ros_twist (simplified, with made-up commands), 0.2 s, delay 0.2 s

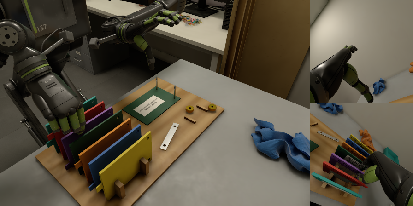R 473 -202 922, 0 1 -100, 100 2 0, 7, tips 15 31 124, 16 62 125, 6 44 75, -10 40 67, -21 39 60. L 514 76 1023, 91 0 -42, -42 0 -91, 96, tips 15 36 106, 21 -129 107, 4 -131 108, -13 -131 104, -31 -125 83. Base. Camera 870 -370 1314, -51 58 -64, 75 66 -1

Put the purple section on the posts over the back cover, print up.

right_twist: {linear: {x: 0.001, y: 0.005, z: -0.007}, angular: {x: 0.00, y: 0.00, z: 0.00}}
right_gripper: {position: 0.006}
right_thumb: {thumb_x: 0.000, thumb_y: 0.000, thumb_z: 0.000}
right_index: {index_x: 0.000, index_y: 0.000, index_z: 0.000}
right_middle: {middle_x: 0.000, middle_y: 0.000, middle_z: 0.000}
right_ring: {ring_x: 0.000, ring_y: 0.000, ring_z: 0.000}
right_little: {little_x: 0.000, little_y: 0.000, little_z: 0.000}
left_twist: {linear: {x: 0.001, y: 0.002, z: -0.001}, angular: {x: 0.00, y: 0.00, z: 0.00}}
left_gripper: {position: 0.096}
left_thumb: {thumb_x: 0.000, thumb_y: 0.000, thumb_z: 0.000}
left_index: {index_x: 0.000, index_y: 0.000, index_z: 0.000}
left_middle: {middle_x: 0.000, middle_y: 0.000, middle_z: 0.000}
left_ring: {ring_x: 0.000, ring_y: 0.000, ring_z: 0.000}
left_little: {little_x: 0.000, little_y: 0.000, little_z: 0.000}
cmd_vel: {linear: {x: 0.000, y: 0.000}, angular: {z: 0.00}}
